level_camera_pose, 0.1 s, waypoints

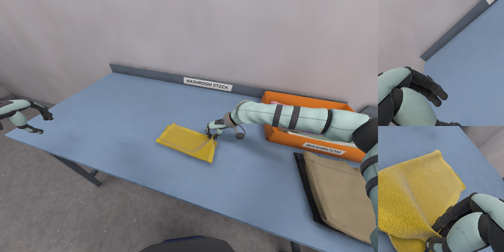R 119 459 368, 0 100 0, -92 0 39, 5, tips 13 30 105, 18 49 105, 4 48 105. L -438 283 270, -1 98 18, 8 18 -98, 36, tips 13 -15 105, 17 -63 105, 3 -63 105. Base. Head -6 34. Camera 1296, 2 72 69, 100 -2 0
R530615342500600500408500539005t500500500i500500500m500500500 L390571317499598518508518402036t500500500i500500500m500500500 B500500500 E500500

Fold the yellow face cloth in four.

R530615342502600499408503539002t499502499i500499499m500499500 L390571317499598518509518402036t500500501
